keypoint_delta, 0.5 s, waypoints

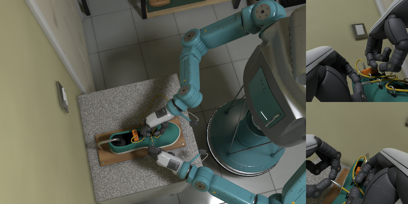R -26 1287 297, -22 88 -42, -94 -31 -15, 3, tips 18 34 106, 18 60 108, 6 43 74. L -25 1299 254, -60 57 56, 69 72 1, 0, tips 18 -38 106, 19 -52 108, 6 -45 63. Base. Camera 1400, -1 95 32, 100 2 0

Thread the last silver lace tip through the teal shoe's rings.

R531526474441483500438468505t500500500i500500500m500500499 L500500500503503500497497500t501495498i501505496m500500500
